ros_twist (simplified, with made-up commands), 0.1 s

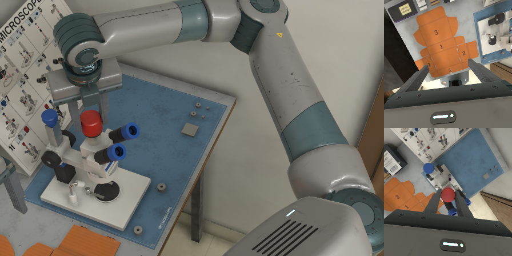R 623 -272 1077, 16 -10 -98, -58 -81 -1, 43. L 589 32 1092, 0 0 -100, 0 -100 0, 128. Base. Camera 31 258 1969, 35 -54 -77, -84 -55 0

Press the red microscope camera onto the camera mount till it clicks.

right_twist: {linear: {x: -0.003, y: -0.002, z: -0.004}, angular: {x: 0.00, y: 0.00, z: 0.00}}
right_gripper: {position: 0.058}
left_twist: {linear: {x: 0.000, y: 0.000, z: 0.000}, angular: {x: 0.00, y: 0.00, z: 0.00}}
left_gripper: {position: 0.128}
cmd_vel: {linear: {x: 0.000, y: 0.000}, angular: {z: 0.00}}
